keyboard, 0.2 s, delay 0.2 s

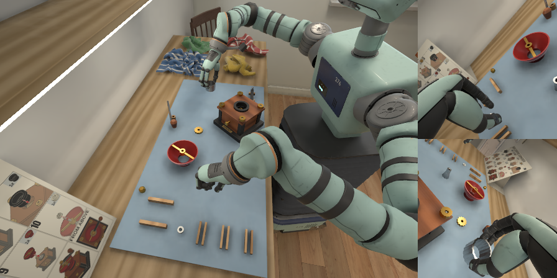R 6 442 667, 0 100 0, -68 -1 -74, 32, tips 13 16 104, 20 60 105, 6 61 105. L 7 452 234, 3 100 -1, 99 -3 -15, 5, tips 13 -26 104, 13 -52 105, 5 -37 63. Camera 594, 0 76 66, 100 0 0

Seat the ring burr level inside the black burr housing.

R> d37 r4 s28 q1 x15
